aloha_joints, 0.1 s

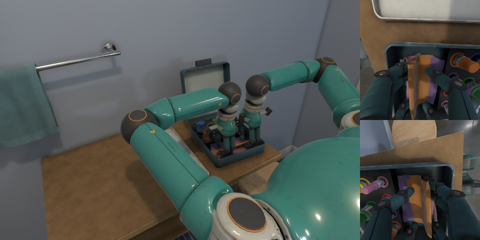R joints 120 74 -69 132 97 -91 -82, 420 -154 39, 10 -2 -100, -97 21 -10, 22, tips 0 -20 146, 12 19 147, -12 19 146. L joints 131 38 -75 107 -87 89 86, 442 -52 39, 11 -3 -99, 97 -21 11, 22, tips 0 20 146, 12 -19 146, -12 -19 147. Torso joints 266. Camera -40 427 593, 71 -45 -54, -56 -83 -5
[2.278, 0.659, -1.313, 1.862, -1.516, 1.561, 1.500, 0.18, 0.000, 0.020, 0.146, 0.012, -0.019, 0.146, -0.012, -0.019, 0.147, 2.102, 1.291, -1.201, 2.303, 1.690, -1.593, -1.425, 0.17, 0.000, -0.020, 0.146, 0.012, 0.019, 0.147, -0.012, 0.019, 0.146, 0.266]

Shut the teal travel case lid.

[2.289, 0.661, -1.303, 1.865, -1.503, 1.571, 1.503, 0.19, 0.000, 0.021, 0.146, 0.012, -0.020, 0.147, -0.012, -0.019, 0.147, 2.115, 1.291, -1.191, 2.302, 1.708, -1.604, -1.422, 0.19, 0.000, -0.021, 0.146, 0.012, 0.020, 0.147, -0.012, 0.020, 0.147, 0.266]
